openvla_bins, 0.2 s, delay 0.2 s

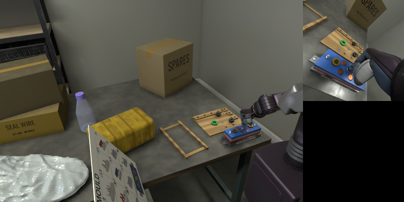R 440 116 1025, 6 85 53, -22 -51 83, 0, tips 17 37 67, 15 39 104, 5 36 62, -9 34 56, -18 32 50. Base. Camera 741, -7 -85 -52

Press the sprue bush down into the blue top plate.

125 118 125 128 128 128 0 128 128 128 129 124 127 128 128 128 128 128 128 128 128 128 128 128 128
